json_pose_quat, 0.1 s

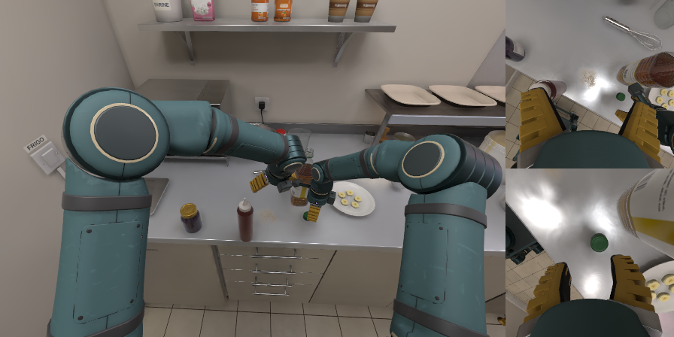R 595 -205 82, 0 0 -100, 95 -31 0, 56. L 566 -39 249, 41 12 -90, 37 -93 5, 87. Camera 95 4 713, 76 3 -65, 4 -100 0
{"right": {"position": [0.595, -0.205, 0.082], "rotation": [0.003, 0.808, 0.589, 0.000], "gripper": 0.056}, "left": {"position": [0.566, -0.039, 0.249], "rotation": [0.019, -0.956, -0.191, -0.221], "gripper": 0.087}}

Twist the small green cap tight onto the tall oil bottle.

{"right": {"position": [0.599, -0.204, 0.076], "gripper": 0.054}}
